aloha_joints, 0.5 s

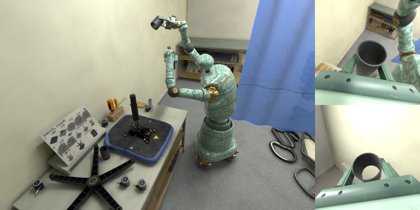R joints 155 6 -56 57 63 -68 99, 602 -14 1518, 90 33 27, 43 -66 -61, 70. L joints 120 22 -42 92 144 -102 26, 491 -6 1184, 1 -83 -56, -100 -1 -1, 57. Torso joints 127. Base. Camera 299 1484 1745, 19 -80 -57, -98 -20 -5
[2.094, 0.377, -0.728, 1.600, 2.513, -1.778, 0.460, 0.52, 2.704, 0.105, -0.985, 0.990, 1.106, -1.194, 1.727, 0.64, 0.127, 0.000, 0.000, 0.000]

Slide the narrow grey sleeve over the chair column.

[2.095, 0.376, -0.729, 1.599, 2.512, -1.777, 0.460, 0.49, 2.703, 0.107, -0.984, 0.993, 1.105, -1.194, 1.728, 0.61, 0.127, 0.029, 0.152, -0.048]
